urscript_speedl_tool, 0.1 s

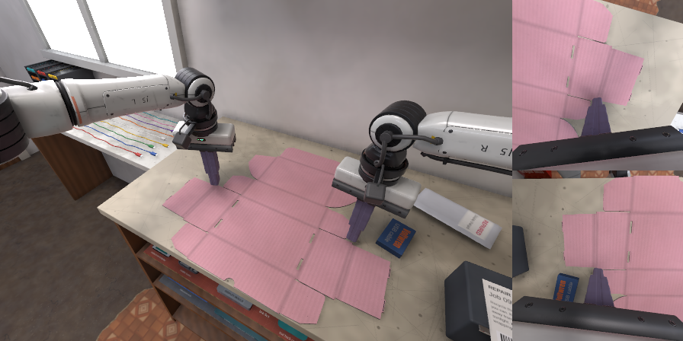R 208 440 312, 1 100 -1, -79 1 61, 0. L -110 439 482, 3 100 9, -99 2 13, 0. Base. Camera 469, 0 65 76, 100 0 0

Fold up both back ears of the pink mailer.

speedl(in_tool([-0.031, -0.010, 0.059, 0.01, -0.04, -0.16]), a=5) # right
rq_move(254) # right
speedl(in_tool([-0.036, 0.004, 0.058, 0.05, -0.01, 0.13]), a=5) # left
rq_move(254) # left
set_base([0.000, 0.000, 0.00])
